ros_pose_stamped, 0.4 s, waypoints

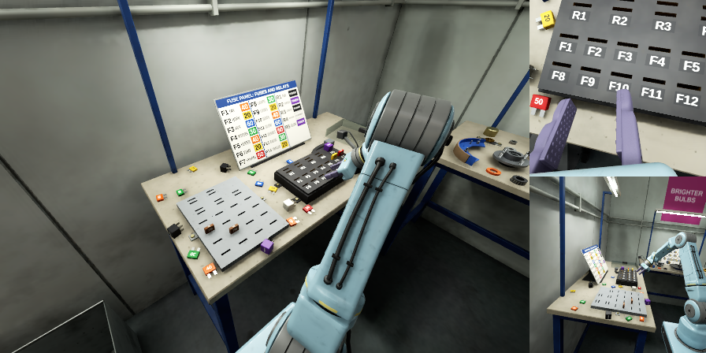R 359 -450 95, 69 21 -69, 35 -94 6, 43. Base. Head -38 38. Camera 7 131 562, 61 -49 -62, -62 -78 0
pose: {position: {x: 0.3586, y: -0.4501, z: 0.0948}, orientation: {x: -0.904, y: -0.175, z: -0.388, w: 0.042}}
gripper: {position: 0.0429}
base: {forward: 0.0000, left: 0.0000, turn_left: 0.000}
head: {pan: -0.670, tilt: 0.670}

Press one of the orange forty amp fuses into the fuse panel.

pose: {position: {x: 0.3574, y: -0.2981, z: 0.0920}, orientation: {x: -0.924, y: -0.296, z: -0.231, w: 0.066}}
base: {forward: 0.0000, left: 0.0001, turn_left: 0.000}
